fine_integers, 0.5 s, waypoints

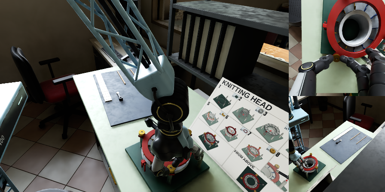R 655 -208 118, 11 3 -99, 93 35 11, 17, tips 0 -22 175, 30 95 176, 0 18 177, -30 94 176. Base. Camera 476 -516 632, 23 79 -57, 96 -28 0
65483,-20798,11758,17418,25257,1399,1685,0,-2177,17464,3034,9465,17573,0,1839,17702,-3034,9379,17619,0,0,0

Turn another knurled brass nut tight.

65526,-20672,11752,18891,24116,1339,211,0,185,16425,3034,9441,17582,0,-1697,15892,-3034,9471,17610,0,-2,0
